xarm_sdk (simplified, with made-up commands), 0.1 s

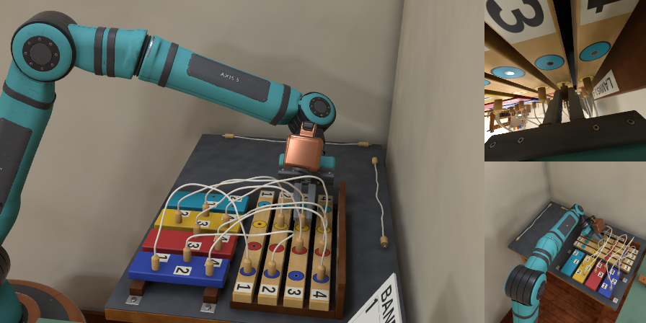R 639 -502 62, -51 -61 -61, 77 -64 0, 13. Base. Camera 44 -1278 642, 46 78 -43, 86 -51 0
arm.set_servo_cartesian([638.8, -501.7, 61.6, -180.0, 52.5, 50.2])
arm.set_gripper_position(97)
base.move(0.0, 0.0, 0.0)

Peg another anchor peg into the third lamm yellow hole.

arm.set_servo_cartesian([640.4, -499.6, 60.0, -179.7, 52.1, 50.3])
arm.set_gripper_position(0)
base.move(-0.1, -0.1, 0.0)
